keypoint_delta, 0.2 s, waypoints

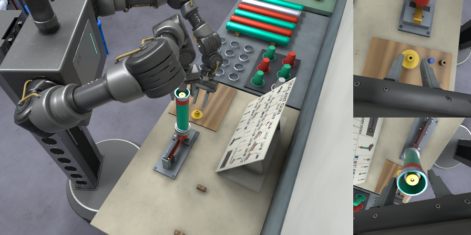R 1 782 657, -1 100 0, -97 -1 -23, 63. L 79 1029 813, -27 82 -51, -89 0 46, 35. Base. Camera 1109, -2 82 58, 100 2 0

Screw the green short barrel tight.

R499500500480500539523501461 L500500500500500500500500500 B500500500
